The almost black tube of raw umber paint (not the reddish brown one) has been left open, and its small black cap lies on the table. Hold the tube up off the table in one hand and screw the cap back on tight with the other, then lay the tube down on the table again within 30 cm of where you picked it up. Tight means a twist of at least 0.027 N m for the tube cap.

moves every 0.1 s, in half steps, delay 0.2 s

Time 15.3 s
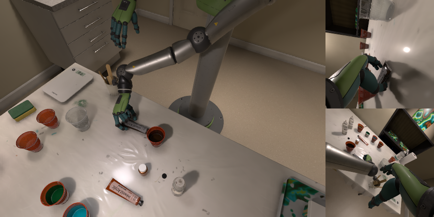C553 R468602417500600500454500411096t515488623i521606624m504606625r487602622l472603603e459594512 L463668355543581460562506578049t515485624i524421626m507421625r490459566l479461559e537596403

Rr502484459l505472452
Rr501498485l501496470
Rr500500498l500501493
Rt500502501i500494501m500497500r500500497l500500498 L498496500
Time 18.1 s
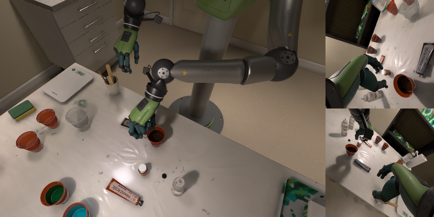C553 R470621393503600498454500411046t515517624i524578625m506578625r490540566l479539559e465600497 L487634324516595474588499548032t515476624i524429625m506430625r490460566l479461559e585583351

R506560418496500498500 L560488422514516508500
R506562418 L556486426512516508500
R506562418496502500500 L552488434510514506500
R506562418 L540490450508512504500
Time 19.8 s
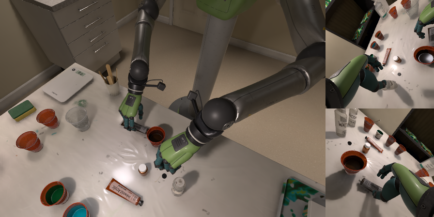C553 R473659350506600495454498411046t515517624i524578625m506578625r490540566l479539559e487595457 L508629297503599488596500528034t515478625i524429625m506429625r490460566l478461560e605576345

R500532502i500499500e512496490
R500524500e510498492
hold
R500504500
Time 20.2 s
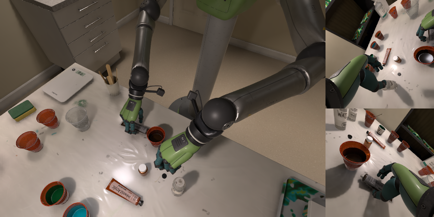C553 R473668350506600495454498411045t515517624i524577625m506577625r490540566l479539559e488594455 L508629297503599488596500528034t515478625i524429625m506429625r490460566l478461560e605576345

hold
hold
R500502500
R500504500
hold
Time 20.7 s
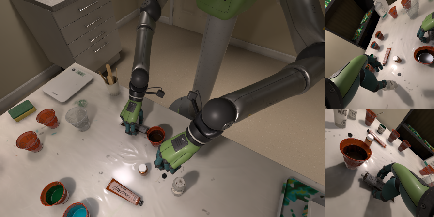C553 R472669350506600495454498411044t515517624i524576625m506577625r490540566l479539559e489594454 L508629297503599488596500528034t515478625i524429625m506429625r490460566l478461560e605576345

hold
hold
R500504500
hold
R500504500
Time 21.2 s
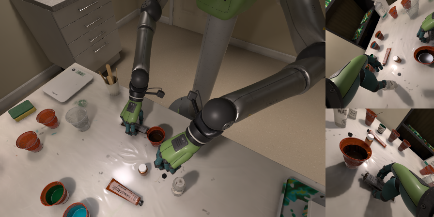C553 R472670350506600495454498411044t515517624i524576625m506577625r490540566l479539559e490594454 L508629297503599488596500528034t515478625i524429625m506429625r490460566l478461560e605576345

R500504500
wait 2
R500502500
R500498500t500503500i500497500m500497500
Rt500505500i500495500m500495500
Rt500505500i500495500
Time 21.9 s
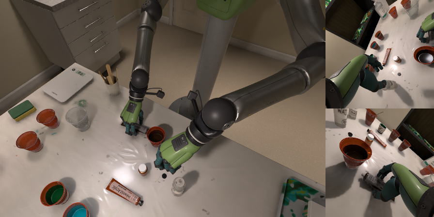C553 R473670350506600495454498411044t515517624i524576625m506577625r490540566l479539559e490594454 L508629297503599488596500528034t515478625i524429625m506429625r490460566l478461560e605576345

Rt500504500i500495500m500495500
Rt500504500i500495500m500495500
Rt500504500i500495500
Rt500499500i500495500m499500500
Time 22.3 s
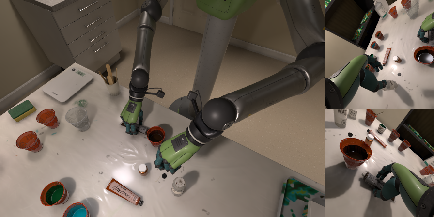C553 R473670350506600495454498411035t515522624i524571625m506571625r490540566l479539559e490594454 L508629297503599488596500528034t515478625i524429625m506429625r490460566l478461560e605576345

Rt500504499i500498499m500499499
Rt501510498i499497499m500496499r500501498l500500498
Rt501517496i499495498m500493498r500500497
Rr500500497l501500497
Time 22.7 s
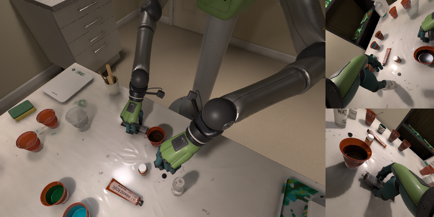C553 R473670350506600495454498411032t515521625i524567626m506569625r490540566l479539559e490594454 L508629297503599488596500528034t515478625i524429625m506429625r490460566l478461560e605576345

Ri499493499m500493498r500500497
Rr500500497l501501498
Ri499492498r500500497l501501498
Rr500500497l500500498
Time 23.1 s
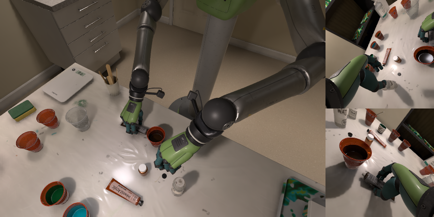C553 R472670350506600495454498411029t515524624i524568625m506569625r490540563l479539556e490594454 L508629297503599488596500528034t515478625i524429625m506429625r490460566l478461560e605576345

R500498500m499492498r500500497l500500498
R500486500
R500468500t502514497r500501498l500501498
R500448502e460476514
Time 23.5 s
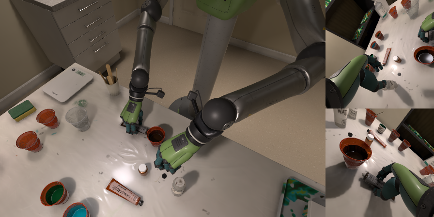C553 R473669350506600495454498411029t515524624i524568625m506569625r490540559l479540554e489594455 L508629297503599488596500528034t515478625i524429625m506429625r490460566l478461560e605576345

R502432504e450464516
R504420504r499501498l500501499e454464516
R504416506e458466516
R504414512496500500500
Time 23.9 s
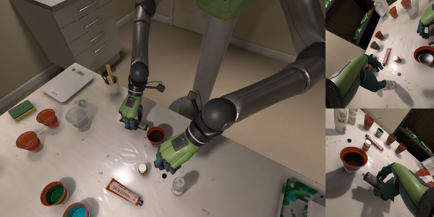C553 R473659350506600495453498412029t515524624i523568625m506568625r490541558l479541552e482589457 L508629297503599488596500528034t515478625i524429625m506429625r490460566l478461560e605576345

R502416520492502500500t500515497r500502499 L500502500
R498422532482504498500 L496518502
R496430544472506498500 L492538504
R492448554468508498500 L486562508
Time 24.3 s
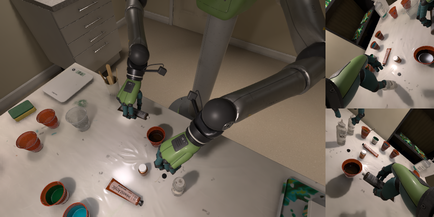C553 R474641353505600491453495412029t515524624i523568625m506568625r490542556l478542551e472583463 L508629297503599488596500528034t515478625i524429625m506429625r490460566l478461560e605576345

R492460556466508498500 L482578508
R492472554466508498500 L482582504
R490478554464508498500 L482580500
R490482554464508498500 L484568496
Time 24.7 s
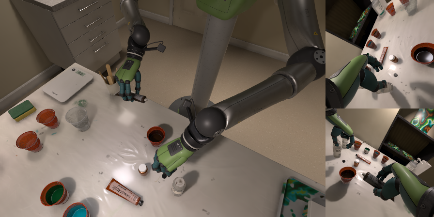C553 R472627365504594465447472420029t515524625i523567625m506568625r490543556l478542551e462590487 L504644298504599488596500528034t515478625i524429625m506429625r490460566l478461560e599584348

R492482554466508498500 L486560494e464518514
R492482554464508498500 L490544494
R492484552464508498500 L494528494
R492484554464508498500 L498516498
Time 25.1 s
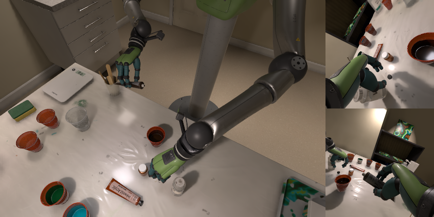C553 R470621376502581442443453433029t515524625i523567625m506568625r490543556l478542551e464602506 L501658297504599488596500528034t515478625i524429625m506429625r490460566l478461560e591588352

R492484550466508498500
R492486546470508498500
R492490538474506500500i500494499m500493497
R496494522484504500500 L500500498500498500500
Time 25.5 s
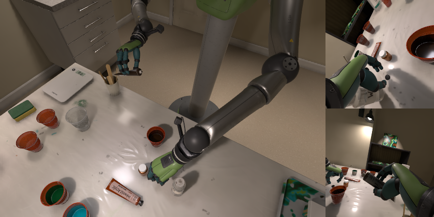C553 R468617385499565424439440449029t515524625i523567625m506568625r490543556l478542551e472611518 L501661297503599488596500528034t515478625i524429625m506429625r490460566l478461560e590589352

hold
hold
hold
L502512506
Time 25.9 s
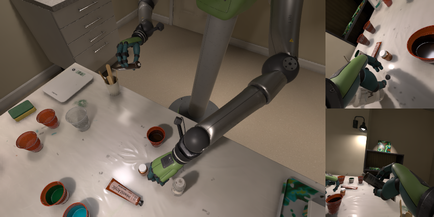C553 R467615390496556417438434459029t515524625i524567625m506568625r490543556l478542551e479617525 L501661297503599488596500529034t515478625i524429625m506429625r490460566l478461560e590589352

L504524510
L504528508
L502526502
L500524500
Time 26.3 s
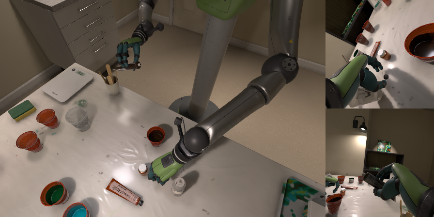C553 R467615390496556417437434458029t515524625i524567625m506568625r490543556l478542551e480617525 L501664298504599488596500529034t515478625i524429625m506429625r490460566l478461560e590590353

L502520498
R500500500 L502510498
L500504500
Li500499500
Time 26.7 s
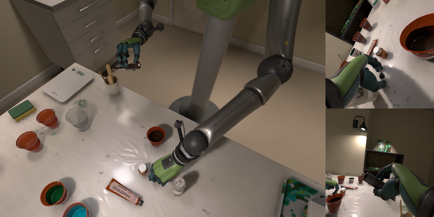C553 R467616390496556417437434458029t515524625i524567625m506568625r490543556l478542551e480617525 L501669298504599488596500529034t515478625i524429625m506429625r490460566l478461560e588592355

hold
Li500498501
L500500500
Lt500497500i500500501m500502500
Rt502515496 L500500500t500494500i500505500m500505500
Li500506500
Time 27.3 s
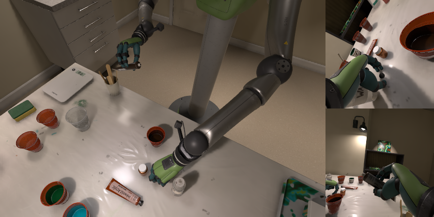C553 R467616390496556417437434458029t515524625i524567625m506568625r490543556l478542551e480617525 L501669298503599488596500529033t515478625i524429626m506429625r490460566l478461560e588592355

Lt500495500i500506500m500505500
Lt500495500i500506500m500505500
Li500506500m500505500
Lt500496500i500506500m500505500
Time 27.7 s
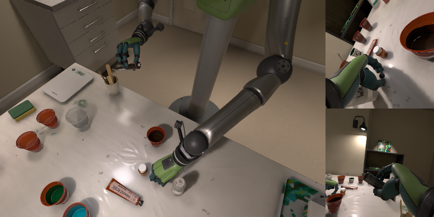C553 R467616390496556417437434458029t515524624i524567625m506568625r490543556l478542551e480617525 L501669298503599488596500529022t515472625i524435626m506434625r490460566l478461560e588592355

Lt500495500i500506500m500505500
Lt500495500i500506500m500505500
Lt500498499i500502499m500501499
Lt500493497i499503498m500502498r500499499l500500499
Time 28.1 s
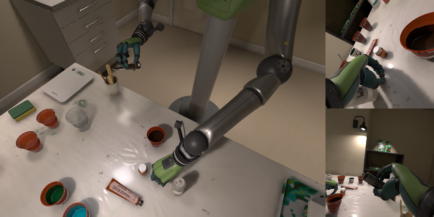C553 R467616390496556417437434458029t515524624i524567625m506568625r490543556l478542551e480617525 L501669298503599488596500529013t515468625i524441626m506439626r490460566l478461560e588592355

Lt501488496i499505498m500504498r500500497l501500497
L500496500t502486496i498507498m500506498
L498476504r500500497
L498452506r500500497l501500497
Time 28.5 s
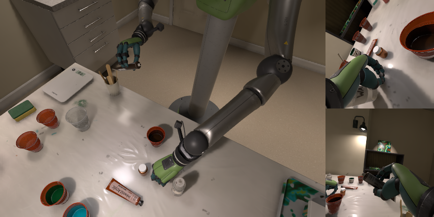C553 R467616390496556417437434458029t515524624i524567625m506568625r490543556l478542551e480617525 L501668298504599488596500529010t515466624i524442626m506440625r490460564l479461558e588592354

L498432514504494502500
L496422526510486502500t499491497i500503499m499507497r500500497
L496424542520474504500t498493498i500502499r500500497l500500498
L496434556528460506500t498492497i500503499l500500498e534476486
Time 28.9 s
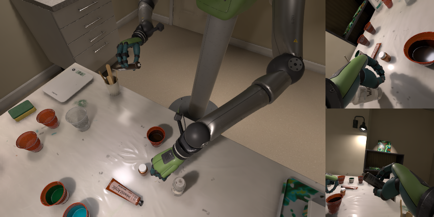C553 R467616390496556417437434458029t515524624i524567625m506568625r490543556l478542551e480617525 L501657300503599490595500532007t517464624i523445625m506440625r490460561l479461555e593589352

L496444562532454508500t499490497m500508497r500499497l500500498
L496448562534452508500l500499498
L498450564534452508500t499489497
L498450566534452508500m500508496r499499499
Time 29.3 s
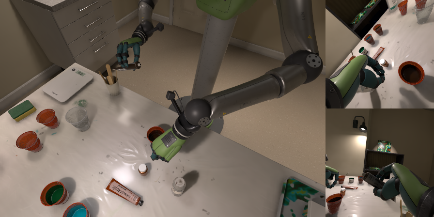C553 R467616390496556417437434458029t515524624i524567625m506568625r490543556l478542551e480617525 L500643313498599511581496558006t516464624i523446625m506440625r490460558l479461553e601584348

L498452564534454508500r499499499l500499499
L496450564534454508500
L498450564534454508500
L500452566534452508500t498490496r500498499l500499499e512496498
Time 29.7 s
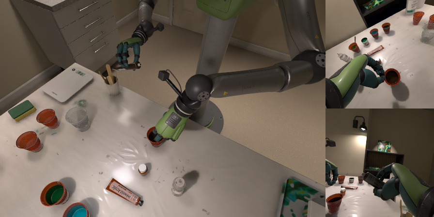C553 R467616390496556417437434458029t515524624i524567625m506568625r490543556l478542551e480617525 L499632329483593533557482580006t516464624i524446625m506440625r490459556l478459551e606584348

L498454566534454508500
L498452566534454508500
L498452568534452508500
L498450568534452508500
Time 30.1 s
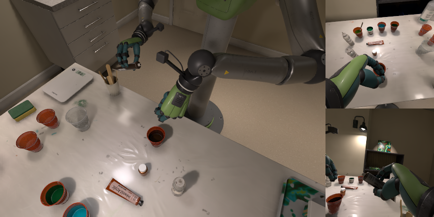C553 R467616390496556417437434458029t515524624i524567625m506568625r490543556l478542551e480617525 L499621344464581545528463589006t516464624i524446625m506440625r490457555l478458550e609584348

L498452570534454508500
L498452570534454508500
R498502500 L498452570534454508500
R498506502 L496454570534454508500
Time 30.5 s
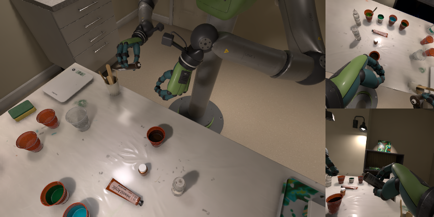C553 R467616390496556417437434458029t515524624i524567625m506568625r490543556l478542551e480617525 L498610359442566547500442582006t516464624i524446625m506440625r490457555l478458550e609586349

L484468568530460506500e462516508
L472482564524466506500
L462502548514480504500t498492498i500501500
L460518530506494500500t498494498i500499500m500507497
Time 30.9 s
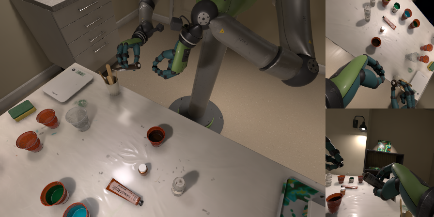C553 R467616390496556417437434458029t515524624i524567625m506568625r490543556l478542551e480617525 L494600375423551538479423561006t516464624i524446625m506440625r490457555l478458550e600591352

L464522518
L472518512t498495498m500506497
L484512508t498496499i500501500m500505498r500500501l501500501
Lr500501502l501501502
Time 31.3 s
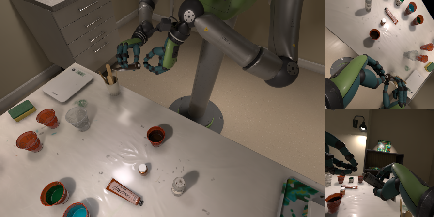C553 R467616390496556417437434458029t515524624i524567625m506568625r490543556l478542551e480617525 L486604380422550537477422558007t515465624i523445625m506440625r490457555l478458550e592594355

hold
Lr500501502
L500500500500498502500
L502500500492494508500
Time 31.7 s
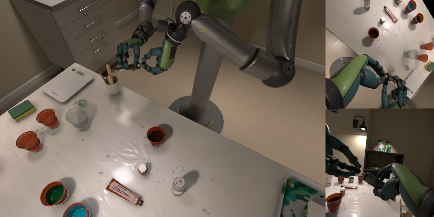C553 R467616390496556417437434458029t515524624i524567625m506568625r490543556l478542551e480617525 L486605381422550537477422558008t514466624i523447625m507440625r490458558l479459552e592594355

L502502502484488512500
L502502504480484516500e508524514
L502502506480484518500e506540526
L504502506478484520500t500494498l500500501e506550536
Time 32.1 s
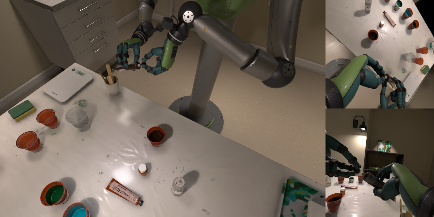C553 R467616390496556417437434458029t515524624i524567625m506568625r490543556l478542551e480617525 L486605380415546526479426564008t514466624i523447625m507440625r490458558l479459552e593597357

L502502506478482520500e504550540
L502502506478482518500t500493498m499505498e502550544
L502502506480484518500t500492498i499501499m499506497r500499499l500500499e502550546
L502502504482484516500t500491498i499502499m499507497r500499498l500499498e504546546
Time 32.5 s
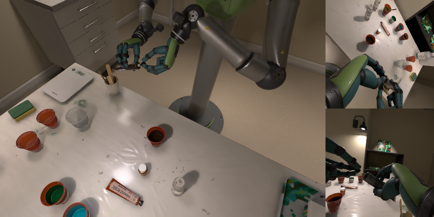C553 R467616390496556417437434458029t515524624i524567625m506568625r490543556l478542551e480617525 L486605381407536508480434572007t515466624i524447625m507440625r490458558l478459553e594608365

L500502502484486514500t500490497i499503499e504540542
L500502502t500489497m500507497e502524528
Lt500490497r500499499
Lt500493498i500502499m500506498
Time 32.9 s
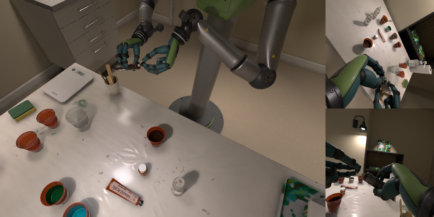C553 R467616390496556417437434458029t515524624i524567625m506568625r490543556l478542551e480617525 L486605381404527496480440577007t515465624i523446625m506440625r490457557l478458551e595616373

hold
L500500502500500502500
L498504502500496508500e506518522
L498508504502492514500e510536546
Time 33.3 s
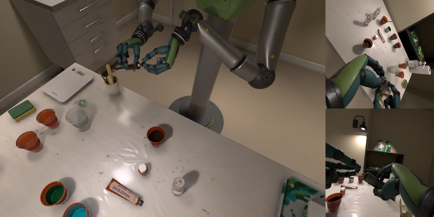C553 R467616390496556417437434458029t515524624i524567625m506568625r490543556l478542551e480617525 L486605381404527496480440577007t515465624i523446625m506440625r490457556l478458551e595616373

L498510506502490518500e514542558
L498512506502490518500e514540562
L496510506502492514500e508530550
Rt501514497i499493498 L494508506502494508500e502520538
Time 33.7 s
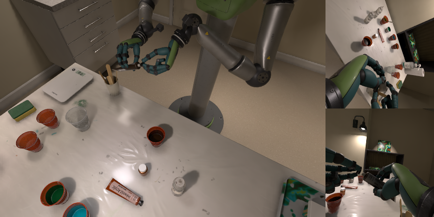C553 R467616390496556417437434458029t515524624i524567625m506568625r490543556l478542551e480617525 L486606382402516490482436575007t515465624i523446625m506440625r490457556l478458551e598625385

Le498514528
L496502502e498512524
L496502500e498510522
L496500500e496510522
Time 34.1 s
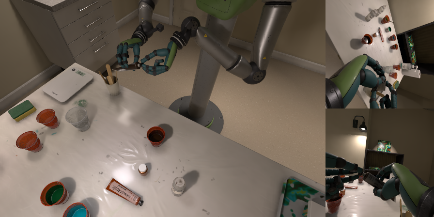C553 R467616390496556417437434458029t515523624i524567625m506568625r490543556l478542551e480617525 L485607383402512488483435574007t515465624i523446625m506440625r490457556l478458551e598628392

L496498500e496508520
L496498500e496508518
L496498498500504496500e494504512
L498498498498508490500t499497499i500499500m500504498e490500506
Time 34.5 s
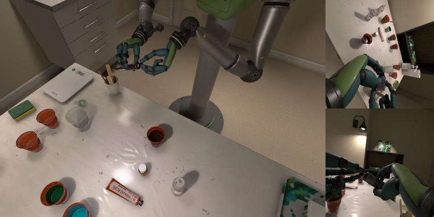C553 R467616390496556417437434458029t516523624i524567625m506568625r490543556l478542551e480617525 L484607383402512488483435574004t515464624i523448624m506441625r490457556l478458551e597630396

L496496498498510484500r500501501l501501501e484500504
L496496498500512482500r500501502e480496496
L496498498500512484500
L498498500498510488500t500495499i500501500m500505498
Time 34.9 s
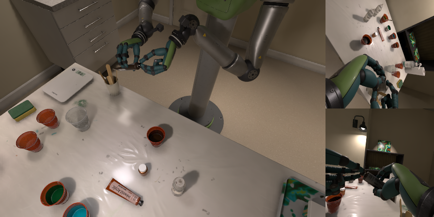C553 R467616390496556417437434459029t516523624i524567625m506568625r490543556l478542551e480617525 L483607383403522495482438576005t515464624i523447624m506441625r490458557l478459552e594630396

Rt499515496 L498500500500506492500
Ll500500501
Lr500500501
Lr500501501
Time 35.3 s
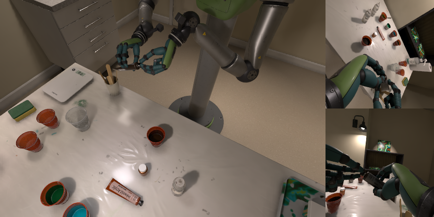C553 R467616390496556417437434459029t516524624i524568625m506568625r490543556l478542551e480617525 L483607382404528499482439577004t515464624i523447624m506442625r490458558l479459552e593629394

L498500500496502502500l500500501
L498504498480512510500r500501501
L500506496464522520500i499502500
L502508494454532526500e592486460
